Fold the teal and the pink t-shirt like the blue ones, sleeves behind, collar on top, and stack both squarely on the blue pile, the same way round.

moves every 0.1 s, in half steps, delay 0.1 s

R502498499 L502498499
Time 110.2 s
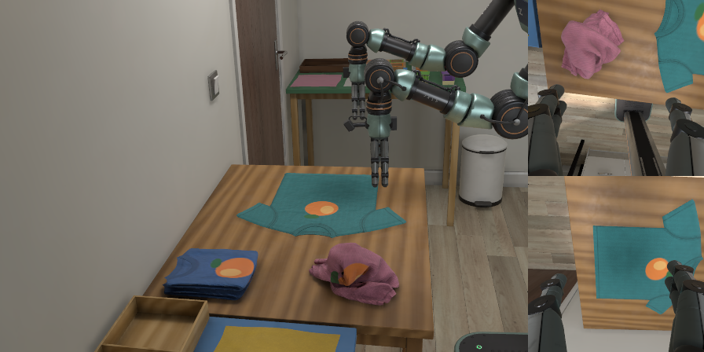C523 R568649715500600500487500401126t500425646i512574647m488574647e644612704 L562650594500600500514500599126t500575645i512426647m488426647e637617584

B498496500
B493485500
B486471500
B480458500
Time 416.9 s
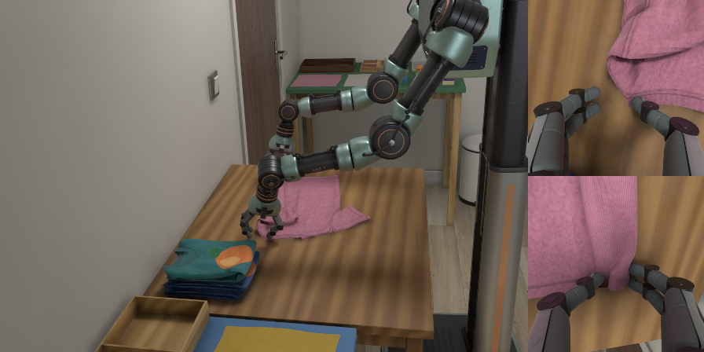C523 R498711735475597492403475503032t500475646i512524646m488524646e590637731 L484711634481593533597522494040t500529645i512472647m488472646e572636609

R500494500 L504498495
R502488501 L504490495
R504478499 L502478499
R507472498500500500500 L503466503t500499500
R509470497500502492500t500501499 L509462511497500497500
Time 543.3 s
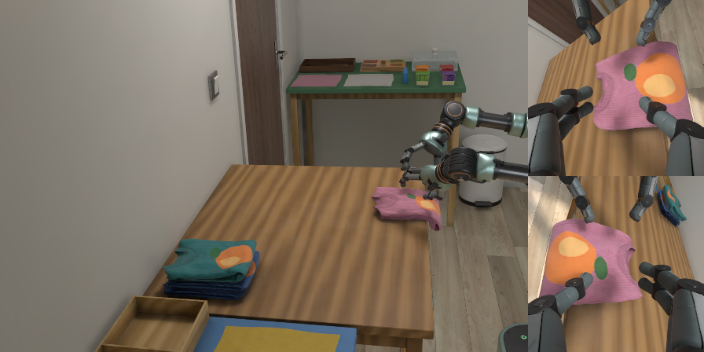C523 R607694682440560448423439518059t500461645i512537646m488537647e720664695 L601694654469561573577561482059t500539645i512463646m488462646e697664594

R470498510 L470498508 B484501500
R470498510502498501500 L470496508 B483501500
R472498508 L470496508 B483501499
R470496508 L470498510 B483501499
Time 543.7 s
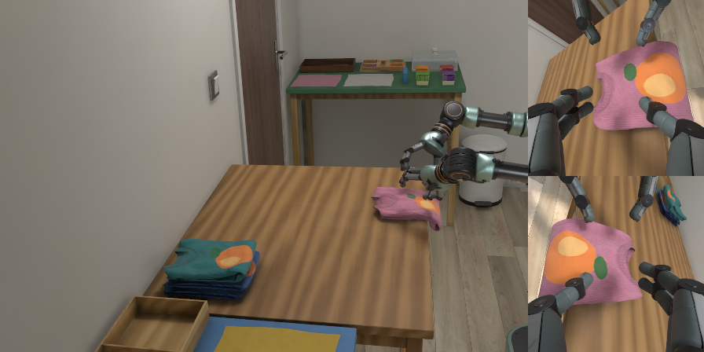C523 R607694682440560448423439517059t500461645i512537646m488537647e720663695 L601694654469561573577561482059t500539645i512463646m488462646e697663594

R470498510 L470498510 B483502499
R468498509 L470498510 B483502500
R470498508 L470498508 B484502500
R470496508 L471498506 B484501500
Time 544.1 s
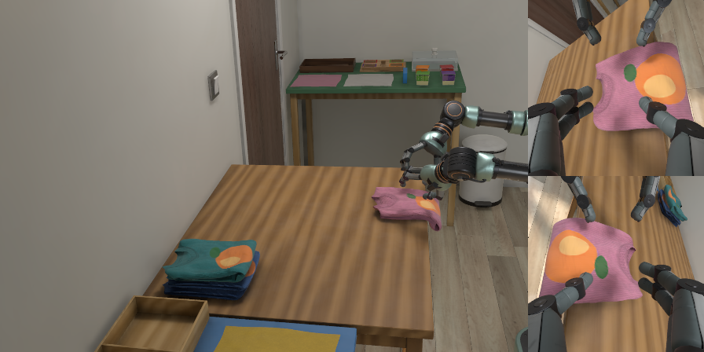C523 R607694682440561448423439517059t500461645i512537646m488537647e720661696 L601694654469561573577561482059t500539645i512463646m488462646e697661593

R472498508 L473498506 B485501499
R474498509 L475498507499498502500 B485501499
R479498506 L479496508 B487501499
R479498506 L479498508 B488501500
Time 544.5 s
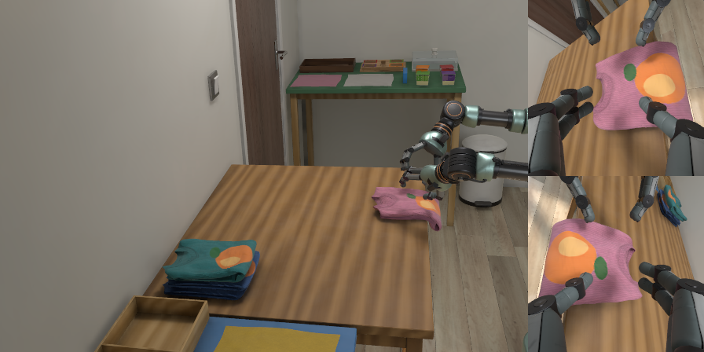C523 R607694682440561448423438517059t500461645i512537646m488537647e721659696 L601694654468561573577562482059t500539645i512463646m488462646e697659592

R482498505 L482498505 B490501500
R484498506 L484498504 B491501500
R488498505 L487498502 B492500499
R491498503 L491498503 B494500499
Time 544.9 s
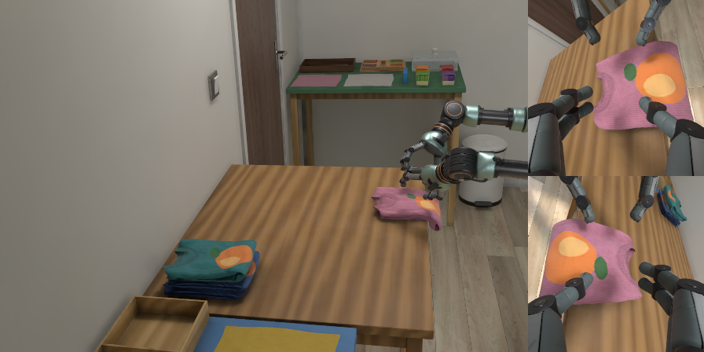C523 R607694682440561448423439517059t500461645i512537646m488537647e721657696 L601694654468560573577562482059t500539645i512463646m488462646e697657592

R496498501 L495498503 B496500500
R498498499
hold
hold
